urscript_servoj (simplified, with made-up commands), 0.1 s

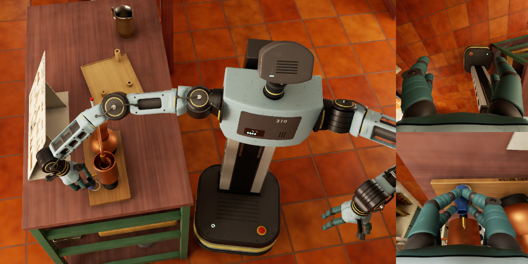R joints 72 88 -112 47 -51 84 -69, 236 -646 840, -12 39 -91, -95 -30 0, 0, tips 19 -6 131, 19 6 130, -19 19 131, -19 -18 131. L joints 119 66 -101 116 107 -98 141, 405 259 1090, 0 0 -100, 0 -100 0, 112, tips 19 66 131, 19 -66 131, -19 -66 131, -19 66 131. Torso joints 707. Base. Camera 966 -208 2445, -53 -2 -85, -9 100 4
right: servoj([1.2563, 1.5391, -1.9587, 0.8173, -0.8840, 1.4611, -1.2100])
right: rq_move(255)
right: set_thumb([0.019, -0.006, 0.131])
right: set_index([0.019, 0.006, 0.130])
right: set_middle([-0.019, 0.019, 0.131])
right: set_ring([-0.019, -0.018, 0.131])
left: servoj([2.0760, 1.1504, -1.7663, 2.0319, 1.8740, -1.7190, 2.4555])
left: rq_move(0)
left: set_thumb([0.019, 0.066, 0.131])
left: set_index([0.019, -0.066, 0.131])
left: set_middle([-0.019, -0.066, 0.131])
left: set_ring([-0.019, 0.066, 0.131])
set_torso([0.707])
set_base([0.000, 0.000, 0.0000])

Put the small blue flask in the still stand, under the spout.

right: servoj([1.2663, 1.5823, -1.9482, 0.8915, -0.9112, 1.4452, -1.1800])
right: set_thumb([0.019, -0.005, 0.129])
right: set_index([0.019, 0.004, 0.129])
right: set_middle([-0.019, 0.016, 0.130])
right: set_ring([-0.019, -0.014, 0.130])
left: servoj([2.0753, 1.1488, -1.7666, 2.0304, 1.8736, -1.7185, 2.4552])
